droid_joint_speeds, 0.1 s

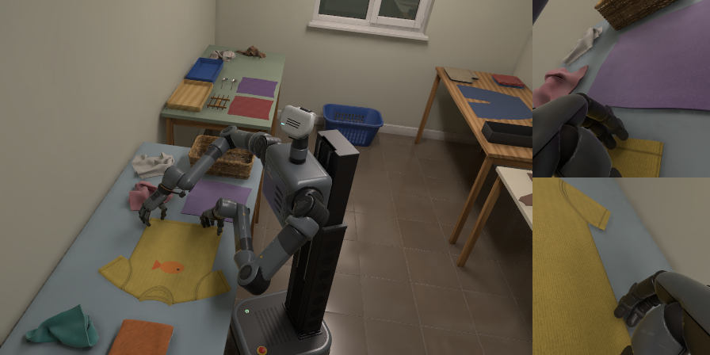R joints 19 72 -41 116 43 -48 37, 555 -278 824, -1 -2 -100, 96 28 -1, 50, tips 17 14 123, 27 80 125, 6 80 125, -16 81 121. L joints 47 26 -82 123 30 -62 33, 317 -161 827, 0 0 -100, -28 96 0, 50, tips 17 -14 124, 27 -80 125, 6 -80 125, -16 -80 121. Torso joints 623. Base. Camera 692 1213 2098, -33 -75 -57, -94 34 9

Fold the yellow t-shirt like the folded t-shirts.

[-0.01, -0.03, -0.02, -0.01, -0.05, 0.00, 0.02, 0.48, 0.000, 0.000, 0.000, 0.000, 0.000, 0.000, 0.000, 0.000, 0.000, 0.000, 0.000, 0.000, -0.02, -0.01, -0.02, -0.03, -0.02, 0.03, -0.01, 0.48, 0.000, 0.000, 0.000, 0.000, 0.000, 0.000, 0.000, 0.000, 0.000, 0.000, 0.000, 0.000, 0.000, 0.000, 0.000, 0.00]
